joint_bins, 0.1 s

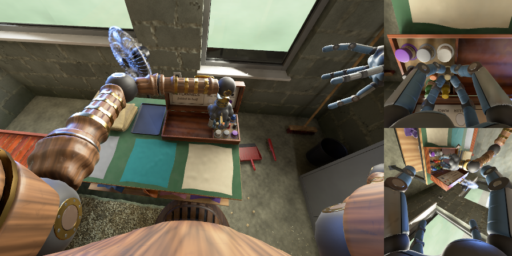R joints 69 57 -37 87 107 -115 -21, 609 -503 1243, 17 81 -56, 67 33 67, 195, tips 0 -111 179, 110 0 179, 0 109 179, -110 0 179. L joints 13 73 -97 94 72 -84 37, 598 -112 904, 0 -1 -100, -70 71 0, 25, tips 0 22 179, 21 0 179, 0 -22 179, -22 0 179. Torso joints 398. Camera 105 -1 1628, 53 4 -85, 7 -100 0

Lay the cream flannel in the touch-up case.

128 127 128 128 127 128 127 255 128 128 128 128 128 128 128 128 128 128 128 128 128 127 127 127 127 129 128 32 128 128 128 128 128 128 128 128 128 128 128 128 135
